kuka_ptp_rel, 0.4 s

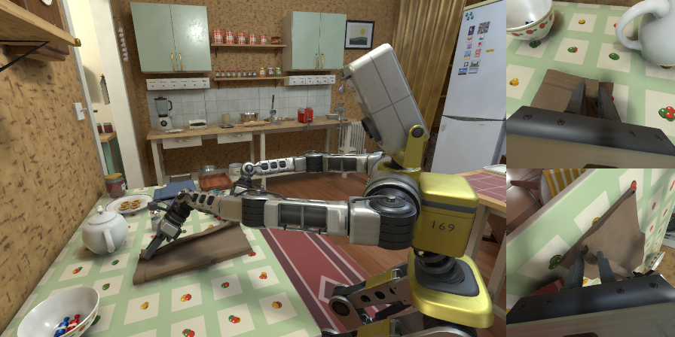R joints 84 7 -85 51 -66 65 -170, 562 73 788, -3 61 -79, -44 70 56, 25. L joints 87 12 -106 23 58 -72 68, 697 364 784, 33 64 -69, 75 -62 -21, 25. Torso joints 237. Base. Camera 66 752 1268, 48 -82 -31, -87 -50 -4

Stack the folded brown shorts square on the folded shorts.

R: PTP_REL {A1 2.30, A2 0.33, A3 -1.84, A4 0.66, A5 -2.59, A6 -0.18, A7 2.34}
R: GRIP(34.8)
L: PTP_REL {A1 0.04, A2 -1.48, A3 1.56, A4 -2.18, A5 0.38, A6 2.22, A7 1.29}
L: GRIP(35.3)
